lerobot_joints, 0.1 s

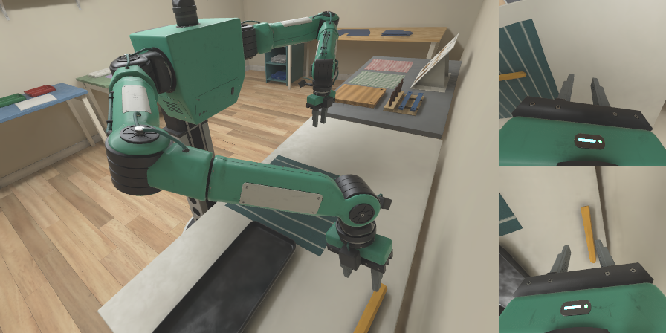R joints 86 34 -103 70 -98 63 -45, 769 -266 96, 25 -2 -97, 96 -9 25, 50. L joints 93 63 -108 131 80 -77 50, 422 266 140, 0 -1 -100, 33 94 -1, 34. Torso joints 720. Base. Camera 785 -597 618, -53 60 -60, 79 61 -10
{"right_j1.pos": 85.7, "right_j2.pos": 33.8, "right_j3.pos": -103.0, "right_j4.pos": 69.7, "right_j5.pos": -98.5, "right_j6.pos": 63.3, "right_j7.pos": -45.1, "right_grip.pos": 46, "left_j1.pos": 93.1, "left_j2.pos": 62.6, "left_j3.pos": -108.4, "left_j4.pos": 131.0, "left_j5.pos": 80.5, "left_j6.pos": -76.8, "left_j7.pos": 50.2, "left_grip.pos": 31, "t1.pos": 720.2, "forward.pos": 0.0, "left.pos": 0.0, "turn_left.pos": 0.0}

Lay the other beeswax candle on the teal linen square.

{"right_j1.pos": 84.8, "right_j2.pos": 33.4, "right_j3.pos": -102.9, "right_j4.pos": 67.5, "right_j5.pos": -98.1, "right_j6.pos": 62.6, "right_j7.pos": -46.8, "right_grip.pos": 40, "left_j1.pos": 93.1, "left_j2.pos": 62.6, "left_j3.pos": -108.4, "left_j4.pos": 131.0, "left_j5.pos": 80.5, "left_j6.pos": -76.9, "left_j7.pos": 50.2, "left_grip.pos": 31, "t1.pos": 720.1, "forward.pos": 0.0, "left.pos": 0.0, "turn_left.pos": 0.0}
